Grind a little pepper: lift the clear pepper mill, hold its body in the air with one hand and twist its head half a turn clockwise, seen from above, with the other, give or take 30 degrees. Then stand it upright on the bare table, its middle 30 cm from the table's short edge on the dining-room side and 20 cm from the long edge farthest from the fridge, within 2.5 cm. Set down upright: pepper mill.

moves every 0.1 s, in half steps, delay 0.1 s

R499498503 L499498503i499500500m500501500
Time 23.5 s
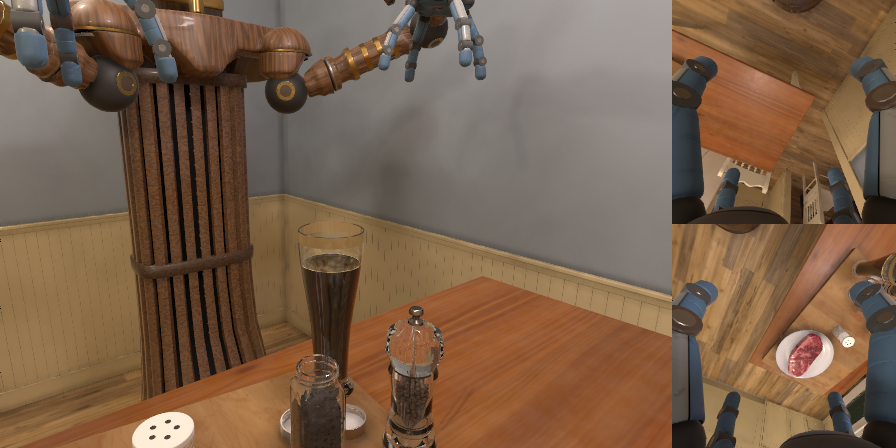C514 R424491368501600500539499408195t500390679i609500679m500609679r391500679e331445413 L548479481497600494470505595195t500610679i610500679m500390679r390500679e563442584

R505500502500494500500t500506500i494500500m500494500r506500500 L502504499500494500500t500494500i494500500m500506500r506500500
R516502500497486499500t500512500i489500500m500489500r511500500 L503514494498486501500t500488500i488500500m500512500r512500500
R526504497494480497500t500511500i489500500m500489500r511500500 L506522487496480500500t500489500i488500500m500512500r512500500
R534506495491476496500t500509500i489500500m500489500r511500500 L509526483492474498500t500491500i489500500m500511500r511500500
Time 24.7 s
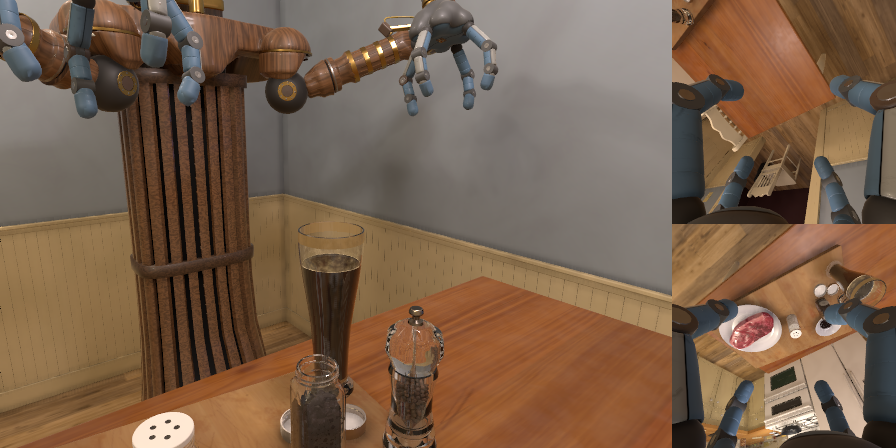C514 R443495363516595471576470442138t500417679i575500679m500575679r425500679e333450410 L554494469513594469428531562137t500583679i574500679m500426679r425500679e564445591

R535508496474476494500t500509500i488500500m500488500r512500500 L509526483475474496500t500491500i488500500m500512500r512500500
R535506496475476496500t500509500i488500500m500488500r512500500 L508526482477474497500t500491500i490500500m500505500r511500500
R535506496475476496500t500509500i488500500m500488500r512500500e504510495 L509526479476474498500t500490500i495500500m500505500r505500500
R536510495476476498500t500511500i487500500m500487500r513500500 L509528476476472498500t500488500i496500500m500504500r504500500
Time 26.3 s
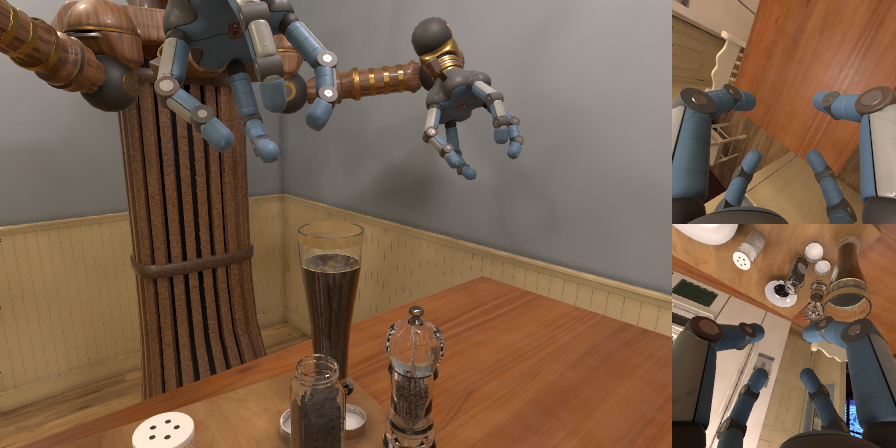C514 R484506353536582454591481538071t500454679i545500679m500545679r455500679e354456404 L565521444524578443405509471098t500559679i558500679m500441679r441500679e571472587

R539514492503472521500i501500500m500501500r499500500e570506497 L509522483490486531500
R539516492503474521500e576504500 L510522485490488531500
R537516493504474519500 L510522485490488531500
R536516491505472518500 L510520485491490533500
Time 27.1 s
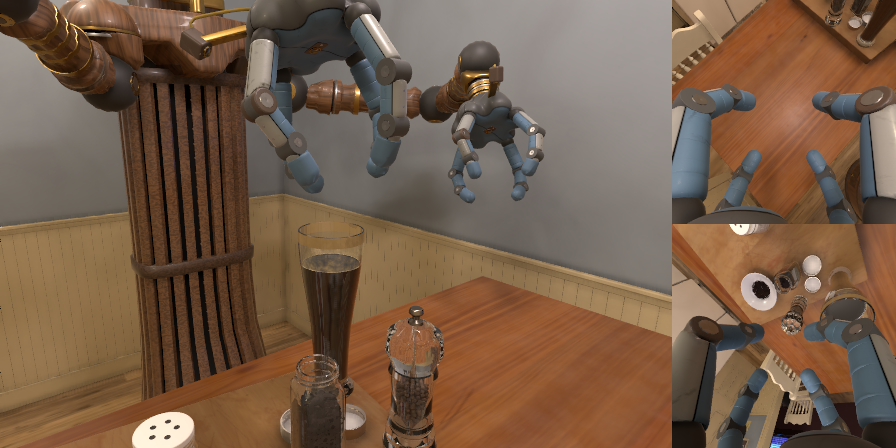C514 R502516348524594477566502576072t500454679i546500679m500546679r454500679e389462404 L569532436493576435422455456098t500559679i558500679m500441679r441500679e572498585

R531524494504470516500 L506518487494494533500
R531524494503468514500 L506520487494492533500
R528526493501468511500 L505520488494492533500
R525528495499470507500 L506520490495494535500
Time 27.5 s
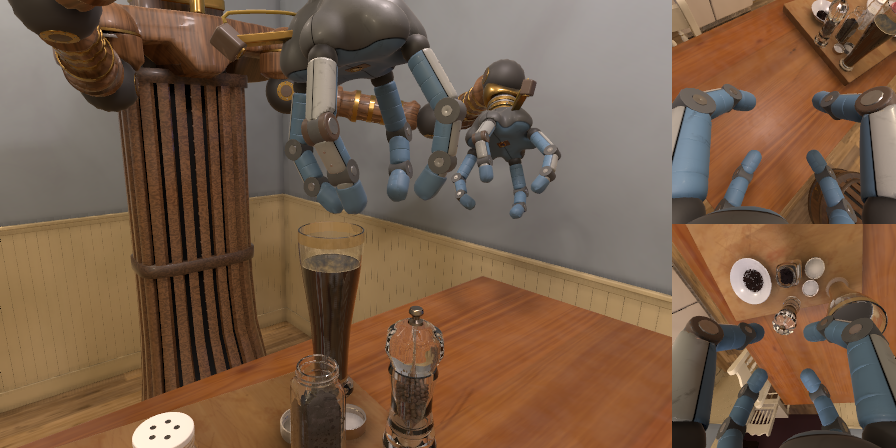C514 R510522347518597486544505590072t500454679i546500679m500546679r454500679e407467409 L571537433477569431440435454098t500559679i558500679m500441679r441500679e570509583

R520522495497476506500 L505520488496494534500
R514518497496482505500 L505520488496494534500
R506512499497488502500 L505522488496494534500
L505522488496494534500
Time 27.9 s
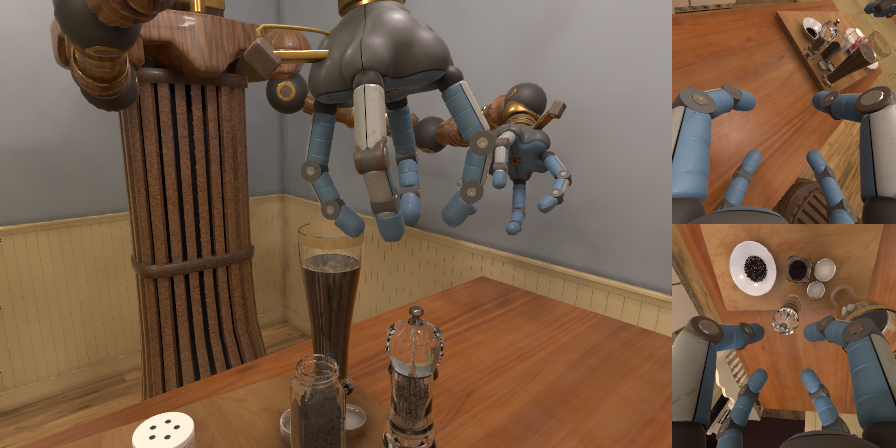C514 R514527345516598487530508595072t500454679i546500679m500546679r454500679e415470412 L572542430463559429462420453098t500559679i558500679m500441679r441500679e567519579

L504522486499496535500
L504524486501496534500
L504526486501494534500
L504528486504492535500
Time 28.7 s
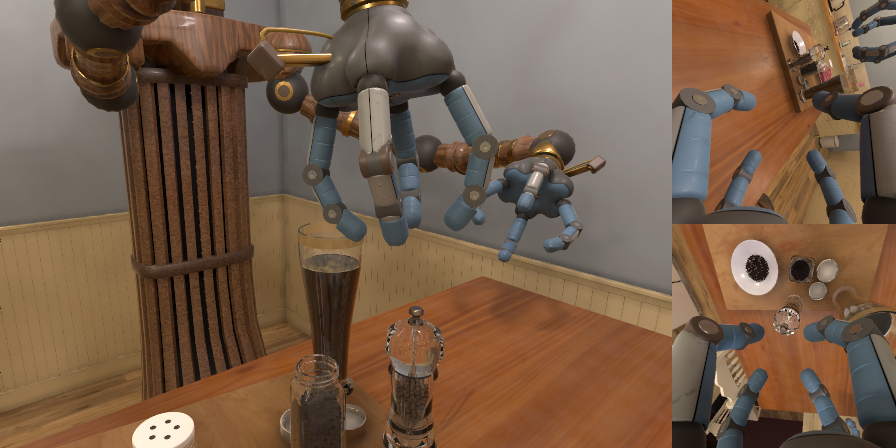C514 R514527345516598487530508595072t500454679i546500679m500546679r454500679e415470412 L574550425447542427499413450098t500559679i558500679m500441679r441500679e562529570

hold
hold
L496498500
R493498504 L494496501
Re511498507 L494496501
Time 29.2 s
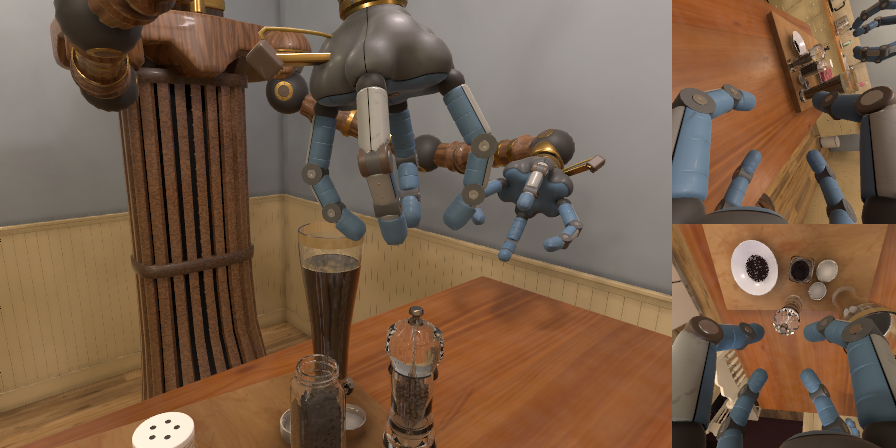C514 R514527345516598487530508595072t500454679i546500679m500546679r454500679e415470412 L574550425447543427499413450098t500559679i558500679m500441679r441500679e562529570

hold
hold
hold
L501512493504498511500
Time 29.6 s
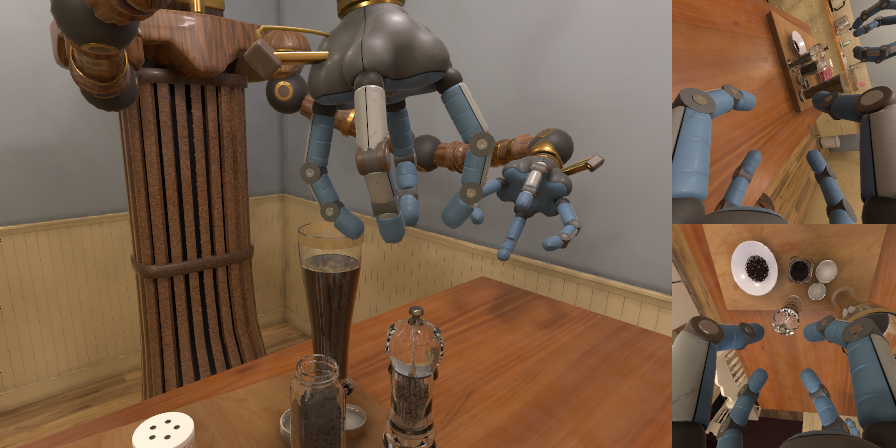C514 R514526346516598487530508595072t500454679i546500679m500546679r454500679e414469412 L574550425447543427499413450098t500559679i558500679m500441679r441500679e562529570

L503524489507494524500
L503526489508492523500
L501518493509494516500
L498508497504496507500
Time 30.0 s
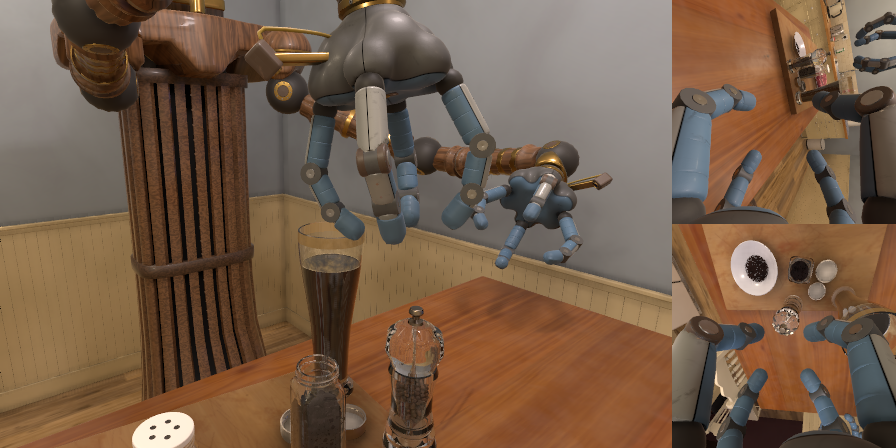C514 R514527345516598487530508595072t500454679i546500679m500546679r454500679e414469412 L575554423444539427512416446098t500559679i558500679m500441679r441500679e561531566

L497500499501498502500
hold
L496496500
R496504500t500501499i498500499m500498499r502500499
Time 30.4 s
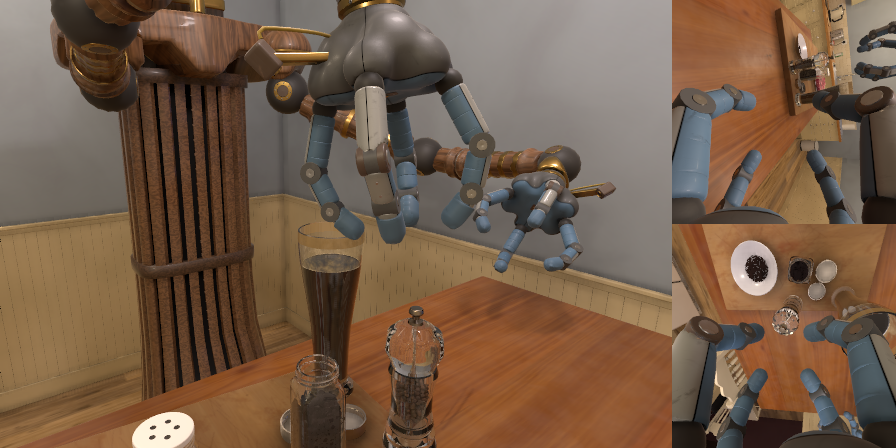C514 R514526346516598487530508595072t500454679i546500679m500546679r454500679e414469412 L575556423444539427516418445098t500559679i558500679m500441679r441500679e561531565

R497520499502498499500t500501500i499500500m500499500r501500500
R500542496503498498500
R501562493505500497500
R501574490507500496500
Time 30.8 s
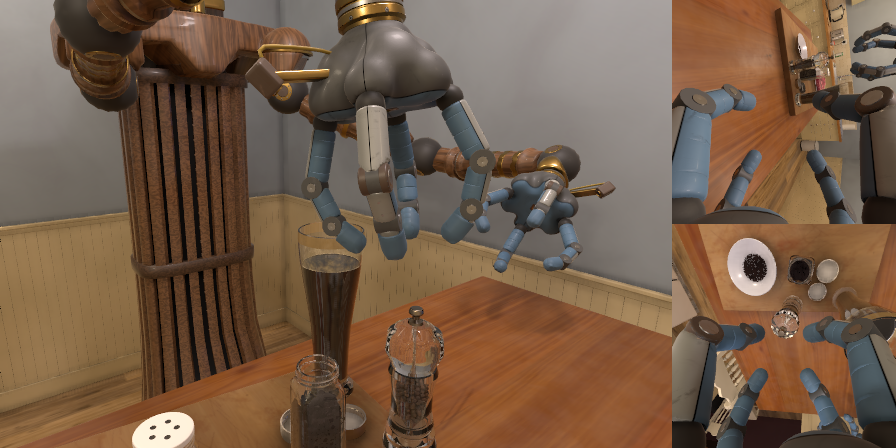C514 R514533345517598489529506595070t500455679i545500679m500545679r455500679e416475412 L575555423444539427516418445098t500559679i558500679m500441679r441500679e561531565

R505580493
R505578497501500497500
R504566500
R503552501t500503500i497500500m500497500r503500500
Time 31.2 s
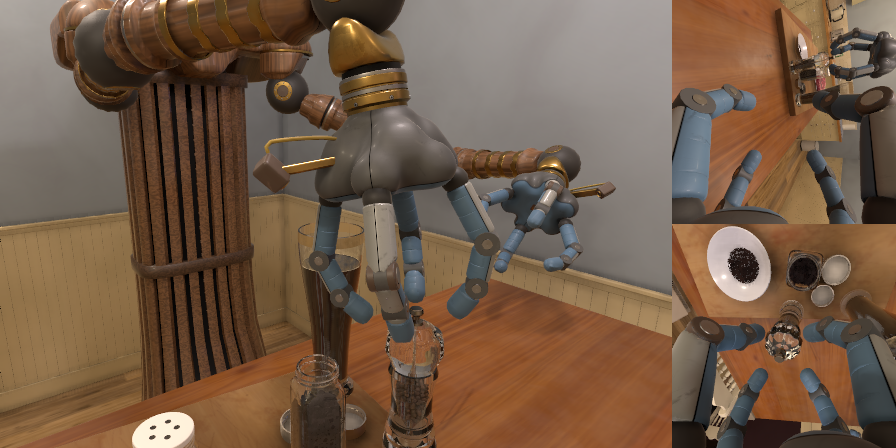C514 R516549343519598492529502596070t500455679i545500679m500545679r455500679e419483413 L575556422444539427516418445098t500559679i558500679m500441679r441500679e561531565

R501538502t500505500i495500500m500495500r505500500
R498526501t500505500i495500500m500495500r505500500
Rt500501500i499500500m500499500r501500500
R495500503t500507498i490500497m500490497r510500497
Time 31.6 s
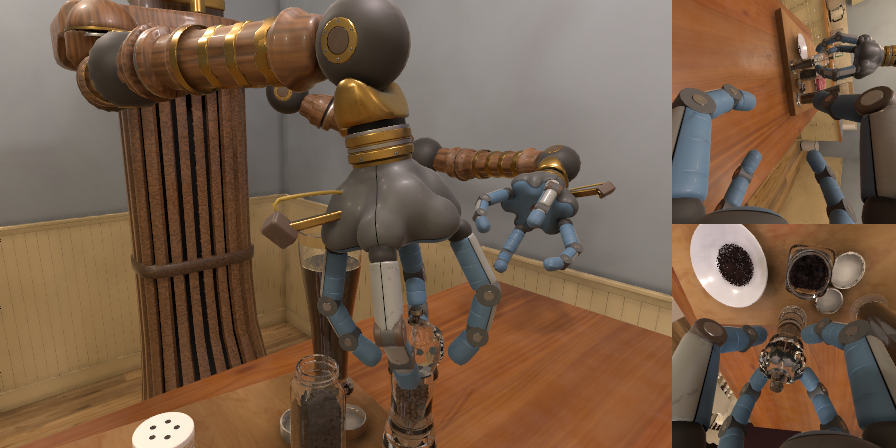C514 R518559342519598492529502596061t500460679i541500679m500541679r459500679e423488415 L575556423444539427516418445098t500559679i558500679m500441679r441500679e561531565

Rt500503500i497500500m500497500r503500500
R494498506t500505500i496500500m500496500r504500500
Rt500503501i498500501m500497501r497500501
Rt500504500i496500500m500496500
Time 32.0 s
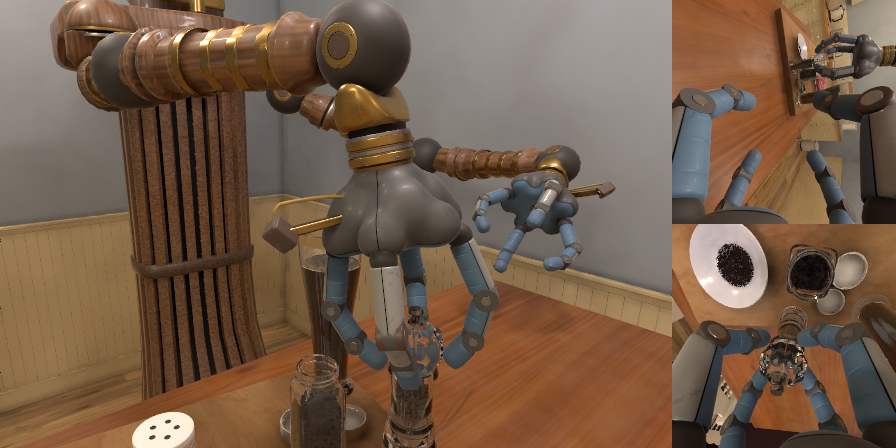C514 R518559342519598492529502596053t500464679i536500678m500536678r463500679e423488415 L575555423444539427516418445098t500559679i558500679m500441679r441500679e561531565

Rt500505500i495500500m500495500r498500500
Rt500499500i495500500m500501500
Rt500506497i492500497m500491496r509500497
Rt500516492i479500489m500477488r523500490
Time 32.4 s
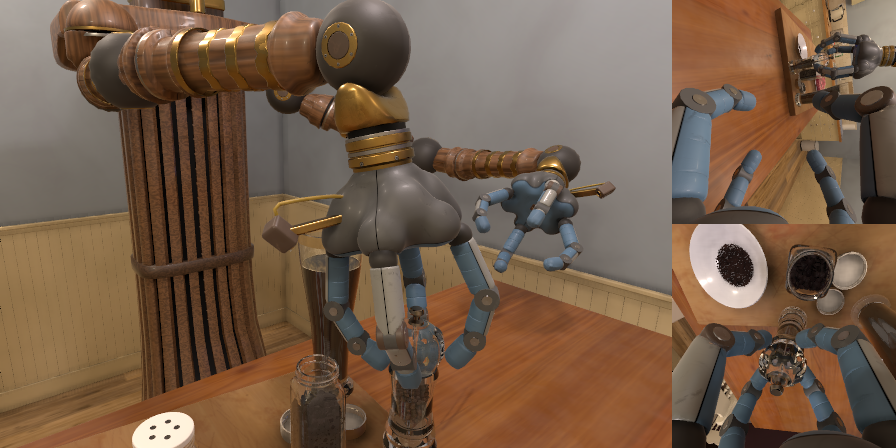C514 R518559342519598492529502596049t500466679i533500679m500535679r461500679e422488415 L575555423444539427516418445098t500559679i558500679m500441679r441500679e561531565

Rt500525487i469500481m500466481r534500483
Rt500525487i468500481m500466480r533500482
Ri469499482m500466481
Rt500523488
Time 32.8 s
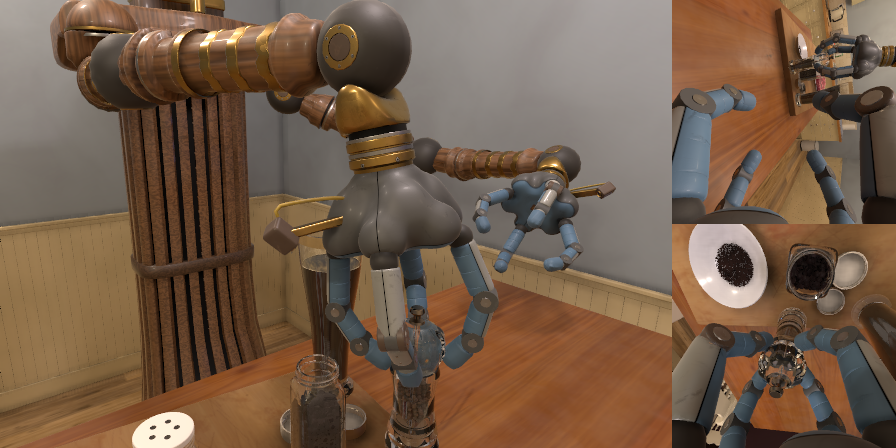C514 R518559342519598492529502596044t500469678i530501677m500532678r465500677e422489415 L575556423444539427516418445098t500559679i558500679m500441679r441500679e561531565

hold
Rr532500483
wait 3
R492494507e519496510
R491494508e513494506
hold
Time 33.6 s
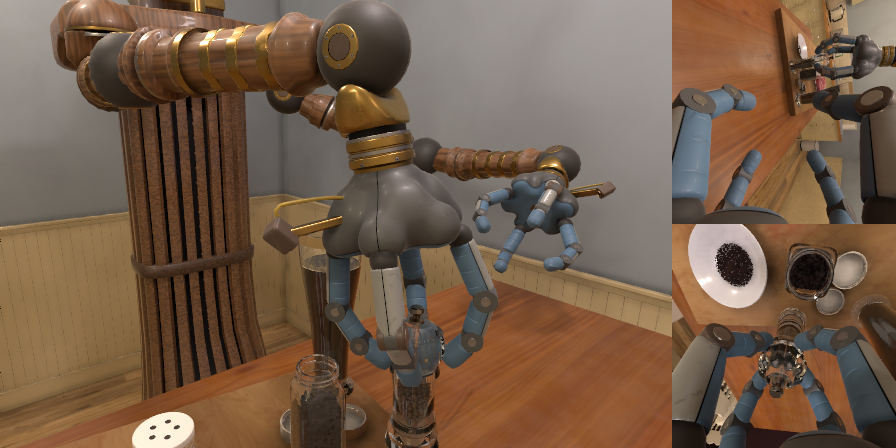C514 R518559342519598492529502596044t500469678i530501677m500532678r465500677e422488415 L575556423444539427516418445098t500559679i558500679m500441679r441500679e561531565

hold
hold
R494484506
R494468506
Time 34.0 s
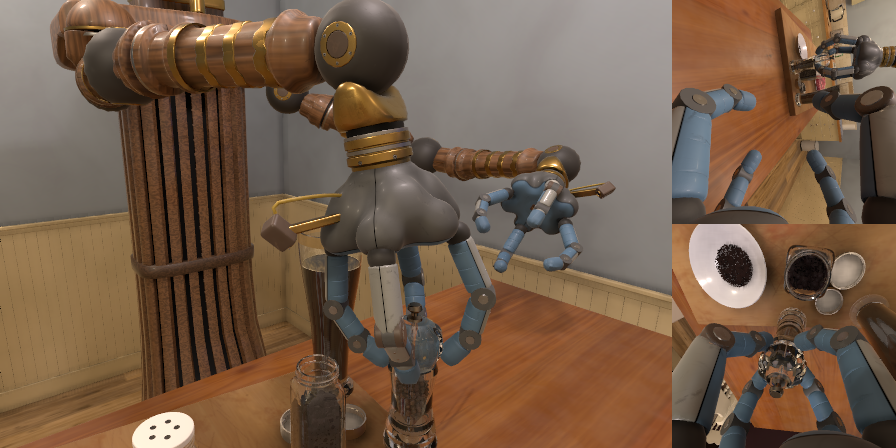C514 R517559342519598492529502596044t500469678i530501677m500532678r465500677e421487414 L575556423444539427516418445098t500559679i558500679m500441679r441500679e561531565

R497450506
R499434510
R504422516
R510416522
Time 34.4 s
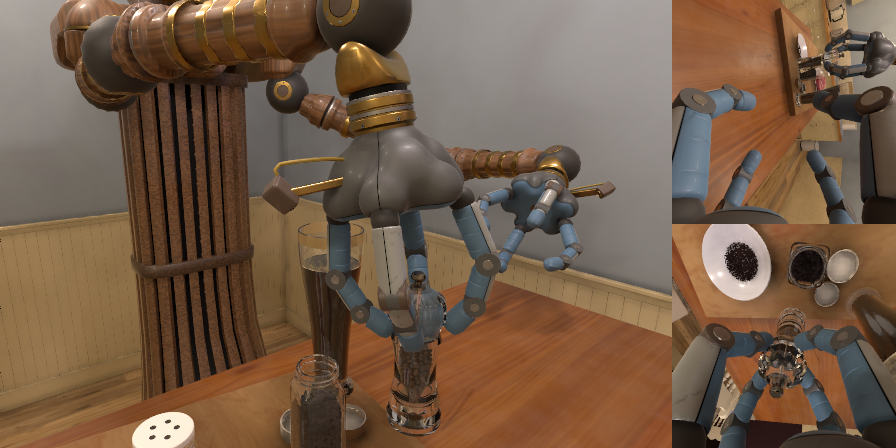C514 R518549343519598492529503596044t500469678i530501677m500532678r465500677e421482414 L575556423444539427516418445098t500559679i558500679m500441679r441500679e561531565

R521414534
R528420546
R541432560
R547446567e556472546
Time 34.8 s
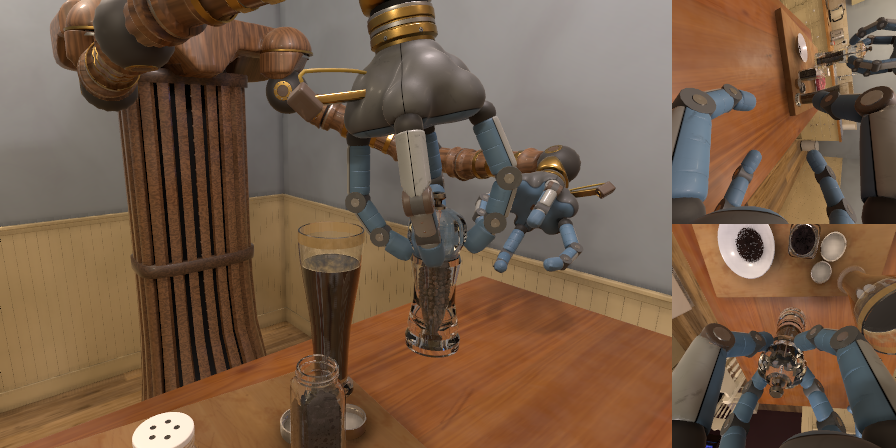C514 R524531349519598492529502596044t500469678i530500677m500532678r465500677e425473417 L575556423444539427516418445098t500559679i558500679m500441679r441500679e561531565

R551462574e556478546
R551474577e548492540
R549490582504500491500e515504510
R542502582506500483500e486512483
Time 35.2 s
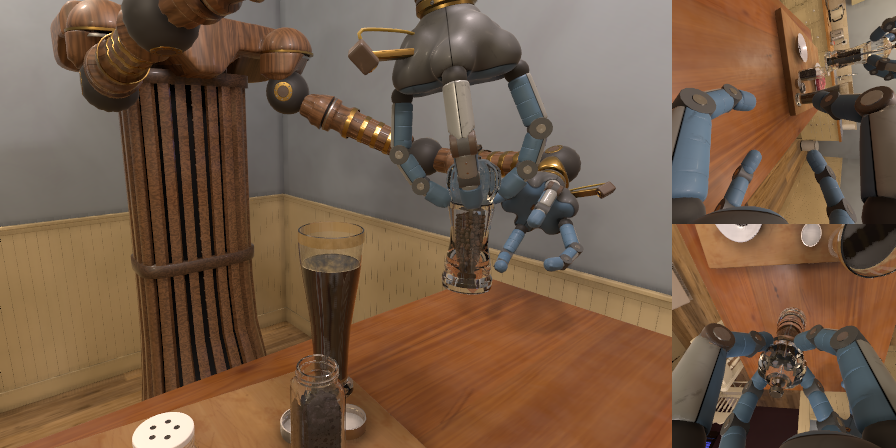C514 R537522365519598491529503596044t500469678i530500677m500532678r465500677e432468423 L575555423444539427516418445098t500559679i558500679m500441679r441500679e561531565

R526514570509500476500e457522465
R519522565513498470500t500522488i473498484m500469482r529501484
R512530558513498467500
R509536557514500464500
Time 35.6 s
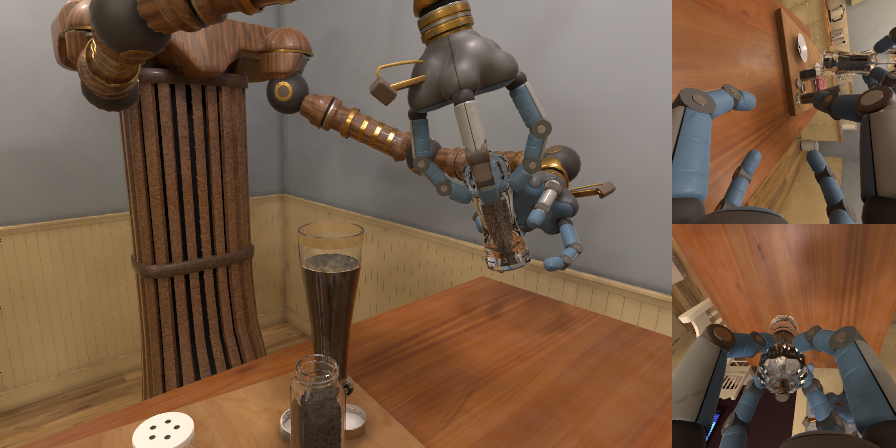C514 R546525381534594497529493596040t500470677i528499676m500530677r468500676e421471415 L575555423444539427516418445098t500559679i558500679m500441679r441500679e561531565

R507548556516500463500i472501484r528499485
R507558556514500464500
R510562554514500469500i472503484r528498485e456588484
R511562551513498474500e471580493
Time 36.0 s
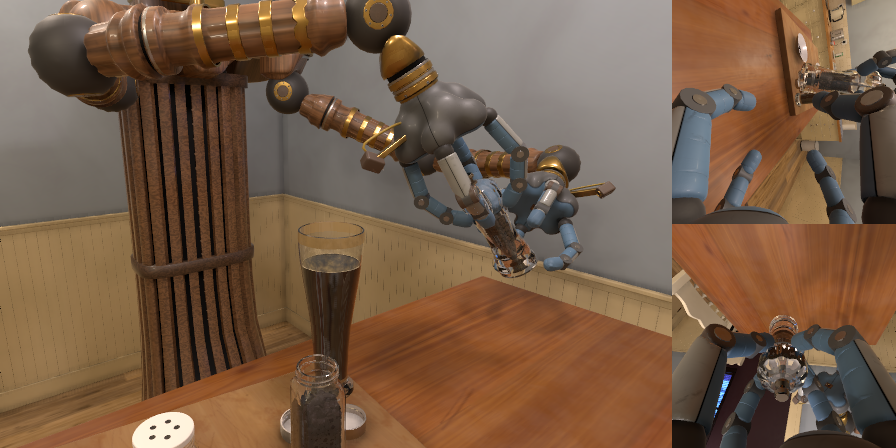C514 R550536394557582505525477594040t500470677i528498676m500530677r468501676e405487407 L575555423444539427516418445098t500559679i558500679m500441679r441500679e561531565

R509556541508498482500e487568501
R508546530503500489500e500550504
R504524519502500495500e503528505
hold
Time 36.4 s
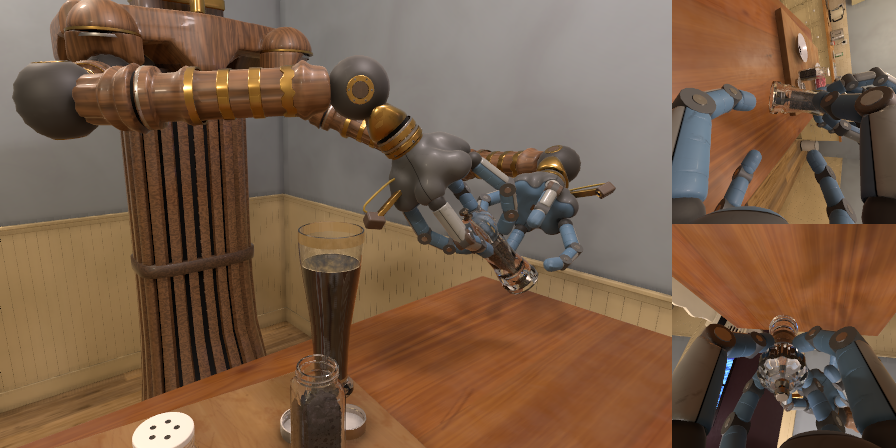C514 R553548404568573510521469593040t500470677i528501677m500530677r468500676e401499406 L575556423444539427516418445098t500559679i558500679m500441679r441500679e561531565

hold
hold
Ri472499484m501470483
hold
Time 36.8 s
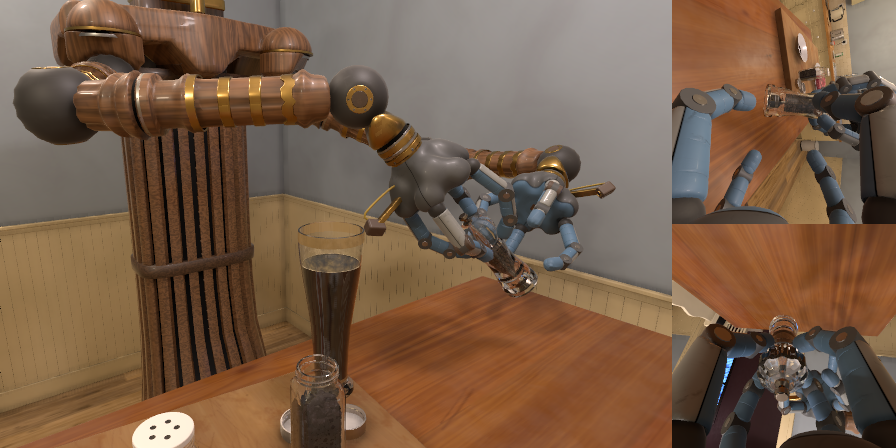C514 R553549404568572510520468592040t500470677i528501677m500530677r468499676e400501406 L575555423444539427516418445098t500559679i558500679m500441679r441500679e561531565

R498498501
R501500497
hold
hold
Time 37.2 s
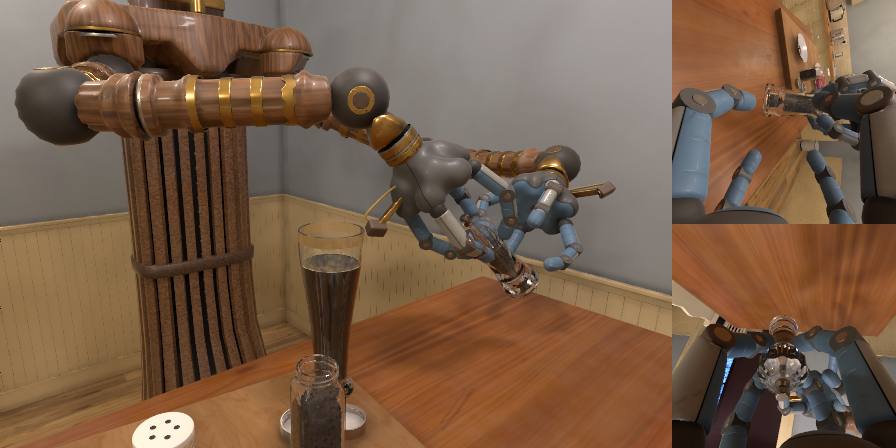C514 R554549404568572510520468592040t500470677i528500677m500530677r468500676e401501406 L575556423444539427516418445098t500559679i558500679m500441679r441500679e561531565

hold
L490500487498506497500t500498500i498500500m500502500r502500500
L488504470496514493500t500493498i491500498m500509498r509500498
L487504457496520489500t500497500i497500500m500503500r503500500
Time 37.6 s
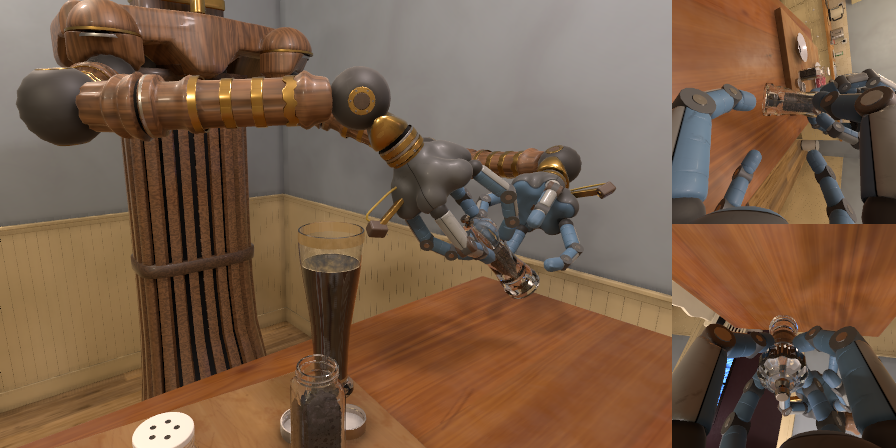C514 R554549404568572510520468592040t500470677i528500677m500530677r468500676e401501406 L575556422443539427514417445098t500559679i558500679m500441679r441500679e561531563

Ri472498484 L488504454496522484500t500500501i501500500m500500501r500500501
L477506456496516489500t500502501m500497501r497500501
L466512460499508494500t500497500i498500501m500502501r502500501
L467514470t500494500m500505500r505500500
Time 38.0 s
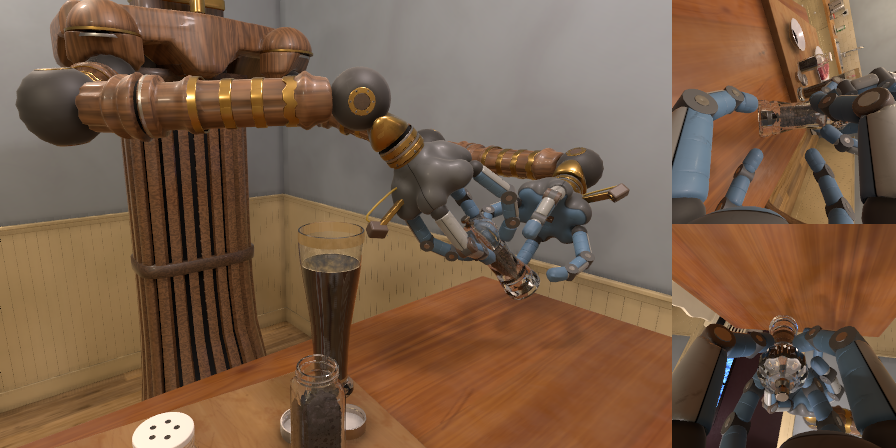C514 R554550404568572510520468592040t500470677i528500677m500530677r468500676e401501406 L571558412436541435499415447092t500556679i556500678m500444679r444500679e558524545

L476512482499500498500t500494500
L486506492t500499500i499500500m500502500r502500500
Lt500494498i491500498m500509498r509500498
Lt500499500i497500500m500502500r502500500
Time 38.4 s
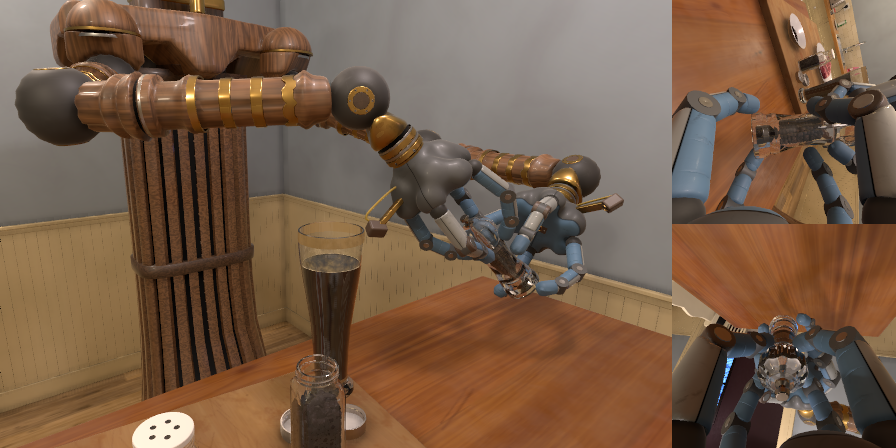C514 R554549404568572510520468592040t500470677i528500677m500530677r468500676e401501406 L567561407436542436497415448082t500551679i553500679m500448679r448500679e555525541

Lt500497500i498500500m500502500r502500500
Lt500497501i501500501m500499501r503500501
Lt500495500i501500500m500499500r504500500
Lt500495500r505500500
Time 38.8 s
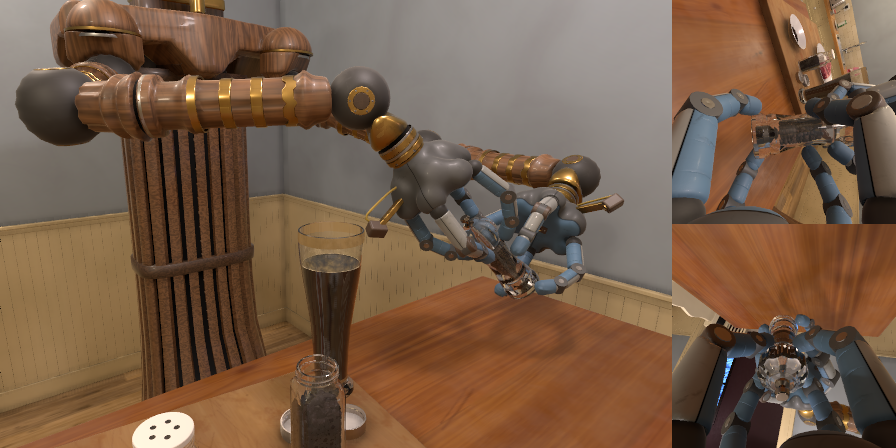C514 R554550404568572510520468592040t500470677i528500677m500530677r468500676e401501406 L567561407436542436497415448076t500546679i550500679m500451679r453500679e555525541

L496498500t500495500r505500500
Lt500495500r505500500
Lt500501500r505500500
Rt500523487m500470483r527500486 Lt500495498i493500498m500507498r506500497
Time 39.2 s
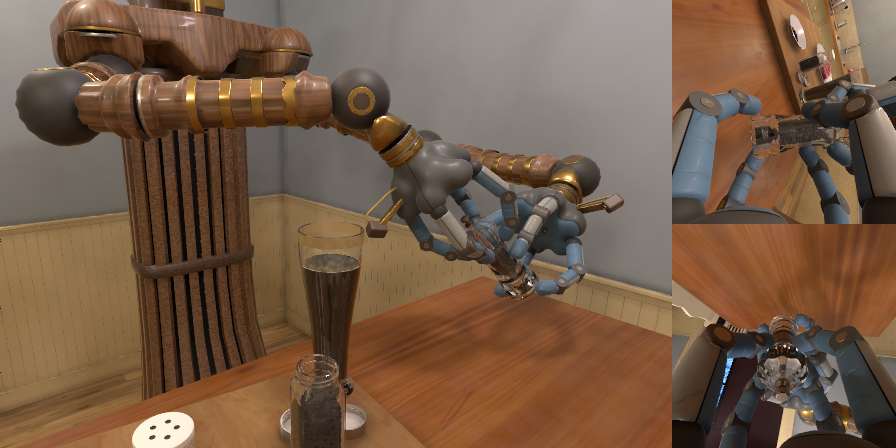C514 R554550404568573510520468592040t500470677i528500677m501530677r468500676e401501406 L567561406436542435497415448072t500542679i551500679m500450679r458500679e555525541

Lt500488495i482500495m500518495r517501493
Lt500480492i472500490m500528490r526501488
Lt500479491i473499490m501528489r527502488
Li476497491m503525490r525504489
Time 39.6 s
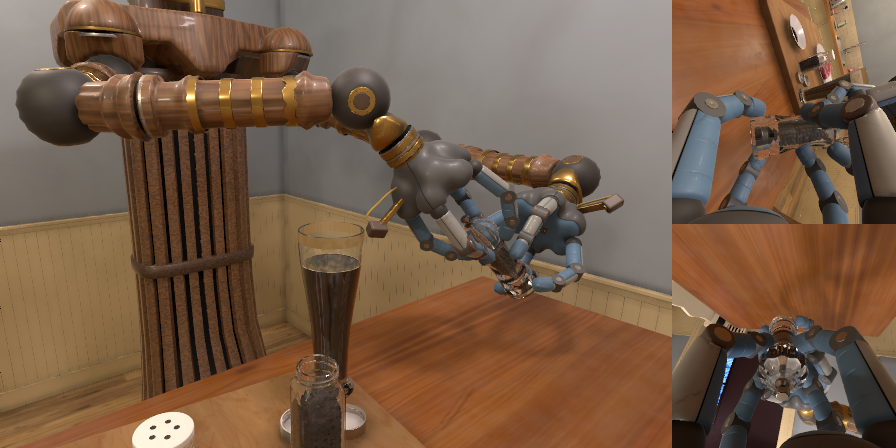C514 R554550404568572510520468592040t500470677i528500677m500530677r468500676e401501406 L567561406436542435497415448064t500540678i544502677m497456678r463497677e555525541

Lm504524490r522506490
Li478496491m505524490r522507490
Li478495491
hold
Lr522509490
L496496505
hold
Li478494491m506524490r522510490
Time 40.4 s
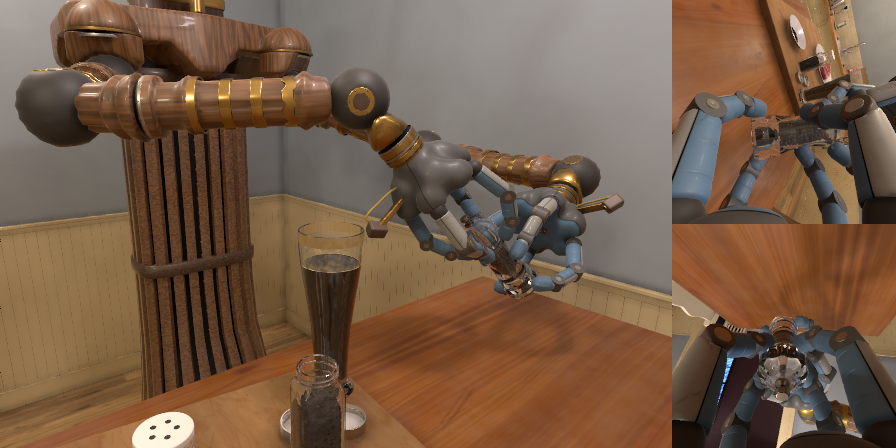C514 R554549404568572511520467592040t500470677i528500677m501530677r468500676e401501406 L567561407436542435497415448063t500539678i544503677m497456677r464497677e555525541

hold
Li478493491m507524490r522511490
Ri472497483
Rt500512494i485498493m500484493r514500494 Li478492491r522512490
Rt500501500i499500500m500499500r501500500
Rt500499500i501500500m500501500r499500500 Lm508524490r522513490
Rt500499500i501500500m500501500r499500500
Rt500498499i501500499m500501499r498500499 Lm509524490r522514490
Rt500498499i502500499m500502499r498500499
Rt500497500m500503500r497500500 Li478491491r522515489
Rt500498500i502500499r499500500
